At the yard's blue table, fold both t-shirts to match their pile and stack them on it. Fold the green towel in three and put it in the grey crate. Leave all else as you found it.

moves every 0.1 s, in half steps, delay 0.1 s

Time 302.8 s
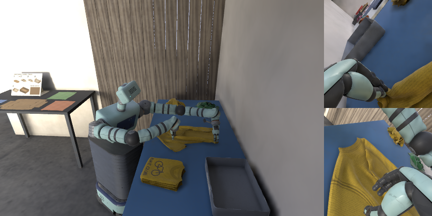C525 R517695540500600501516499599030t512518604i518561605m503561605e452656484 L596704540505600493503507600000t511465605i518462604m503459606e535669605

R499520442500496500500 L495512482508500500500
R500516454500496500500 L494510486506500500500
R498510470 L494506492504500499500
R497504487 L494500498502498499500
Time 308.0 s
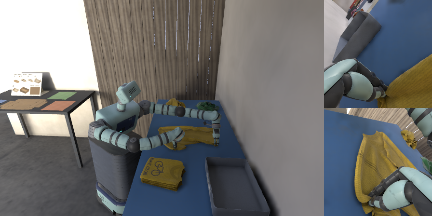C525 R519709530500600500500500600000t512533605i518542605m502541605e453669486 L596708536505600500503500600000t511465605i518462604m503458606e535669597

R479476494500510500500 L494496500
R475482491500510500500
R475492491502508501500
R475498487502508501500
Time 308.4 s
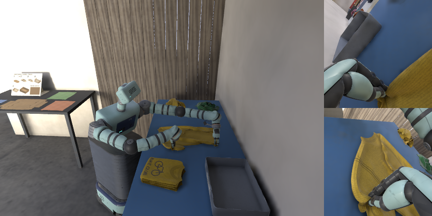C525 R515705528500600500507500600000t512533605i518542605m502541605e450668480 L596708536505600500503500600000t511465605i518462604m503458606e535669597

R474498482500508500500
R476498483500506500500
R481500486500504500500
R489500493
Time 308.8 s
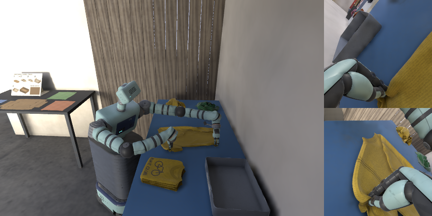C525 R511706525500600500512500599000t512533605i518542605m502541605e445669473 L596708536505600500503500600000t511465605i518462604m503458606e535669597

R494498498
hold
hold
hold
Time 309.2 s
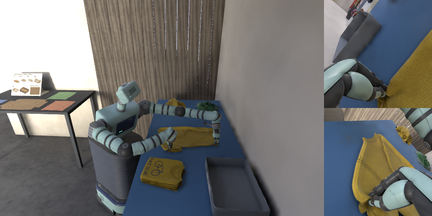C525 R510706525500600500513500599000t512533605i518542605m502541605e444669472 L596708536505600500503500600000t511465605i518462604m503458606e535669597

R497488510 L495492505498500499500
R498478522502500499500 L495488511496500499500
R499468533504500495500 L496486515494500500500
R500464539504500495500 L497482518492500500500
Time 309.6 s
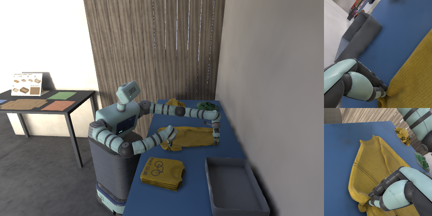C525 R510704527501600501512499599000t512533605i518542605m502541605e444668473 L596707537505600498503502600000t511465605i518462604m503458606e535669599

R499462543504500495500 L497480520490500499500
R498460545504502495500 L497482518489498501500
R499458543504502495500e512478518 L497482518489498501500
R499456543504500495500e514476518 L497480520490500499500
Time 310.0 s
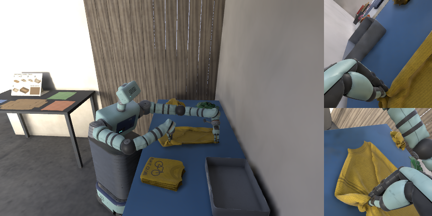C525 R511695538505600503513496599000t512533605i518542605m502541605e447665475 L597704541505599490502510600000t511465605i518462604m503459606e535670605

R499454543504500495500e515478521 L496478522490500499500
R501456544505500495500e515482523 L497482520490500499500
R500460546506500493500 L497482520490498499500
R498470545504500495500 L495486519491498502500
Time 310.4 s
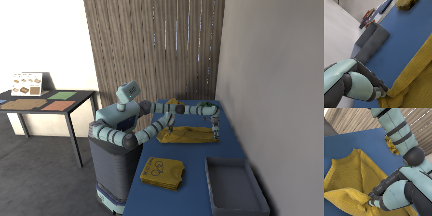C525 R512687546508600505513494599000t512533605i518542605m502541605e449659479 L597700544505598484502516599000t511465605i518462604m503459606e536670611

R499484548504500495500 L495492519489500501500
R500500546504500493500 L497498520488500499500
R499514548504502493500 L497504518488500499500
R499526549506502493500 L497506518487498501500
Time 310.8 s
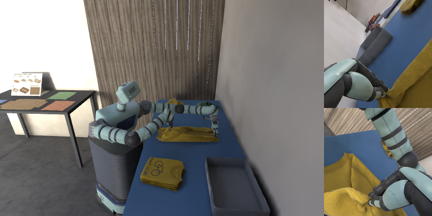C525 R513684558513599508513490599000t512534605i518542605m502541605e452658484 L597699549505597475501525597000t511465605i518462604m503459606e535672618

R499532548506500493500 L497506518487498501500
R499534543504500493500 L498508516488500499500
R497536541504502493500 L498508516490500499500
R498538539504502493500 L496510515490498499500
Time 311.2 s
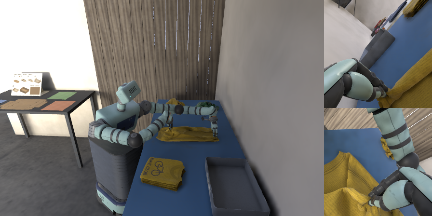C525 R513691567517598511512487598000t512534605i518542605m502541605e455663489 L597701552505594467500533594000t511465605i518463604m503458606e534676623

R498540537504500495500 L496512514490498499500
R499542533504500495500 L497512512492500500500
R498534524 L495510509494500500500
R496522515501500496500 L496506505494500500500
